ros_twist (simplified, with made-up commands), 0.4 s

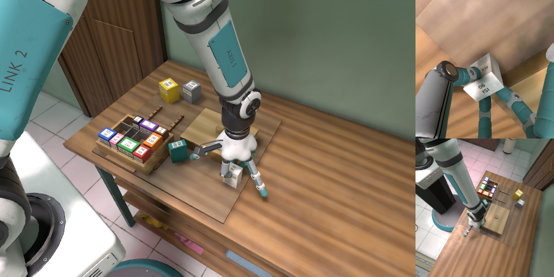R 512 -59 78, 1 -1 -100, 98 19 1, 31, tips 0 -23 147, 112 -36 130, 14 20 146, -14 20 147, -108 -35 133. Base. Camera 149 -304 685, 48 46 -75, 68 -73 -1

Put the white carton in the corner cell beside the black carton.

twist: {linear: {x: 0.000, y: 0.002, z: 0.051}, angular: {x: 0.00, y: 0.00, z: 0.00}}
gripper: {position: 0.015}
thumb: {thumb_x: 0.000, thumb_y: 0.006, thumb_z: -0.004}
index: {index_x: -0.018, index_y: 0.007, index_z: 0.014}
middle: {middle_x: -0.003, middle_y: -0.007, middle_z: -0.003}
ring: {ring_x: 0.003, ring_y: -0.007, ring_z: -0.003}
little: {little_x: 0.020, little_y: 0.009, little_z: 0.017}
cmd_vel: {linear: {x: 0.000, y: 0.000}, angular: {z: 0.000}}
